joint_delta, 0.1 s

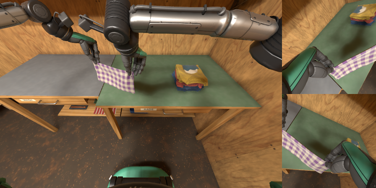R joints 114 17 -90 104 69 -95 107, 481 48 1063, 4 12 -99, 94 -34 0, 0, tips 14 41 124, 21 51 126, 5 51 125, -13 47 122, -28 49 110. L joints 121 58 -106 91 108 -57 3, 578 225 1061, -7 -12 -99, -88 48 0, 0, tips 15 -41 125, 22 -52 126, 4 -52 125, -13 -47 122, -28 -49 109. Torso joints 242. Base. Head 0 40. Camera 139 1 1293, 68 0 -74, 0 -100 0

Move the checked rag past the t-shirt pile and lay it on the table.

R482555490543477538462500t505531484i498481491m500492496r500500500l500500500 L507519479569437529602501t504466483i497521491m500508496r500499500l500500500 B500500500
